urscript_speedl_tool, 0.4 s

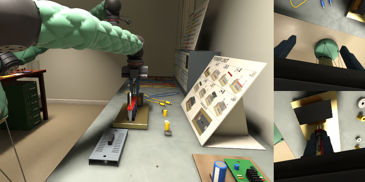R -8 207 791, 0 100 0, 100 0 -9, 15. L -128 2 1031, 0 100 0, -4 0 -100, 110. Camera 1107, 0 24 97, 100 -1 0

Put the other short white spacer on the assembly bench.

speedl(in_tool([-0.001, -0.001, -0.105, 0.00, 0.00, 0.00]), a=5) # right
rq_move(255) # right
speedl(in_tool([0.000, 0.000, 0.000, 0.00, 0.00, 0.00]), a=5) # left
rq_move(0) # left
